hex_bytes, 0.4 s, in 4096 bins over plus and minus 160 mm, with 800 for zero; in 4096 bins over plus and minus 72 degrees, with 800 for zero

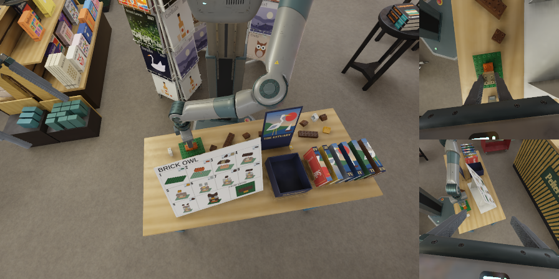R -418 355 254, 55 82 -16, -29 0 -96, 128. L -148 841 429, 0 100 0, 30 0 -95, 31. Base. Camera 910, -5 88 47, 100 5 0

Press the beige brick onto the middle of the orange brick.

800800800800800800000815807802800800800FFF800800800
